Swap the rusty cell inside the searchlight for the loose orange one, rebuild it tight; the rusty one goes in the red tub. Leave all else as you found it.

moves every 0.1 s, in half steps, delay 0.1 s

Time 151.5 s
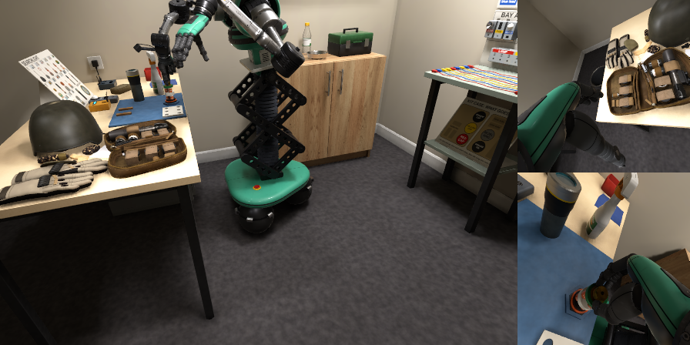C530 R386585617500600500476500597026t515526624i524566625m506568626r489542556l478541551e401513672 L443545507500600500568500573096t515512623i521394624m504394625r488393622l472396602e524551530

Ri500507500m500507500r500499505l501498505
Rm500502500
R502498501500476500500r500500502e498486509
R502498501500434500500m500499500r500500502l501500502
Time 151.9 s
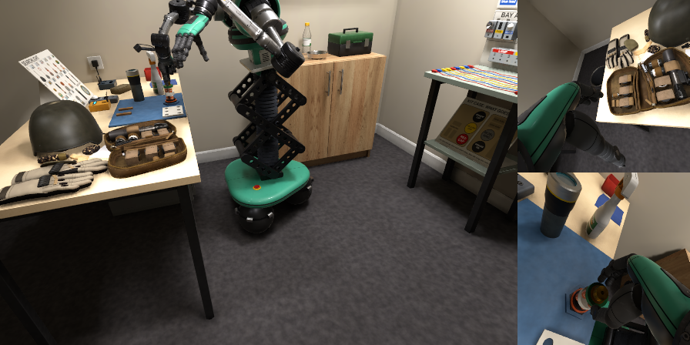C530 R386585617500600500476500597041t515519624i524575625m506576625r490541561l478539556e401513672 L443545507500600500568500573096t515512623i521394624m504394625r488393622l472396602e524551530

R504496501500400500500e491454540
R504496501500386500500r500500502l500500502
R504494501499384502500r500500502l500500502
R503496503499384502500e494460577
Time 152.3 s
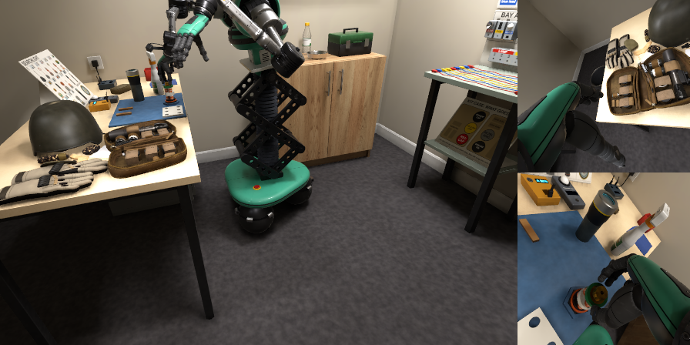C530 R386585617500600500420500560041t515519624i524575625m506575625r490541564l478539558e399504683 L443545507500600500569500573096t515512623i521394624m504394625r488393622l472396602e524551530

R503496503499384502500r500500501l501500501
R503498503500384500500r500499501e503466591
R503498503500386500500
R502498504499386502500e512482598
